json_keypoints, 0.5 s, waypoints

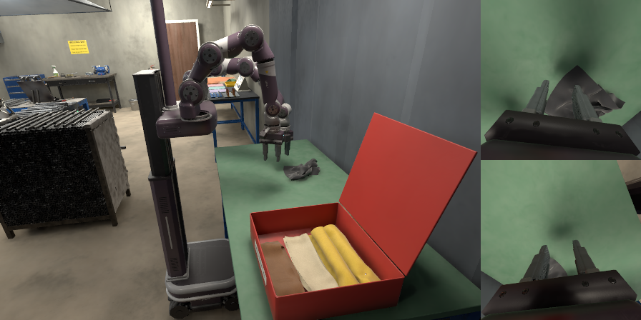R 373 -249 158, -1 0 -100, -89 46 1, 46. L 472 -64 95, -2 1 -100, 95 31 -2, 46. Base. Camera 107 -1323 631, 11 91 -40, 99 -13 -4
{"right": {"points": [373.7, -249.4, 278.2, 402.3, -264.0, 157.9, 343.4, -233.8, 158.4]}, "left": {"points": [474.6, -65.3, 214.9, 504.0, -54.2, 94.5, 440.9, -74.6, 95.5]}, "base": [0.0, 0.0, 0.000]}

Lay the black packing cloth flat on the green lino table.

{"right": {"points": [344.6, -226.9, 270.9, 376.5, -227.2, 150.6, 310.4, -226.0, 151.3]}, "left": {"points": [500.6, -62.4, 157.0, 530.8, -69.2, 36.4, 466.5, -53.3, 37.6]}, "base": [0.1, 0.2, 0.000]}
